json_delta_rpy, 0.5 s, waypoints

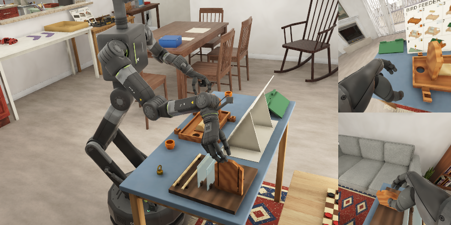R 576 -569 180, 52 -16 -84, -29 -96 0, 32, tips 15 24 124, 23 70 126, 6 71 125, -10 40 66, -21 40 59. L 371 188 113, 18 -33 -93, -96 -25 -10, 60, tips 15 -9 124, 24 -84 125, 7 -84 125, -9 -40 66, -21 -40 59. Base. Camera 655 -1562 860, -25 86 -44, 97 24 -8

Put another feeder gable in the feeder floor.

{"right": {"position": {"x": 9.0, "y": -3.3, "z": -30.9}, "grip": 0.19, "thumb": {"thumb_x": 0.1, "thumb_y": 6.3, "thumb_z": 0.0}, "index": {"index_x": 0.0, "index_y": -9.2, "index_z": 0.1}, "middle": {"middle_x": 0.0, "middle_y": -7.5, "middle_z": 0.0}, "ring": {"ring_x": -0.1, "ring_y": 0.0, "ring_z": -0.2}, "little": {"little_x": -0.2, "little_y": 0.0, "little_z": 0.1}}, "left": {"position": {"x": 0.0, "y": 0.4, "z": -0.3}, "rotation": {"roll": 0.0, "pitch": 0.2, "yaw": -0.4}, "thumb": {"thumb_x": -0.1, "thumb_y": -0.1, "thumb_z": 0.0}, "index": {"index_x": 0.0, "index_y": -0.2, "index_z": 0.0}, "middle": {"middle_x": -0.1, "middle_y": 0.2, "middle_z": 0.0}, "ring": {"ring_x": 0.0, "ring_y": 0.0, "ring_z": 0.1}, "little": {"little_x": 0.2, "little_y": 0.1, "little_z": -0.7}}, "base": {"forward": -0.1, "left": 0.3, "turn_left": 0.0}}
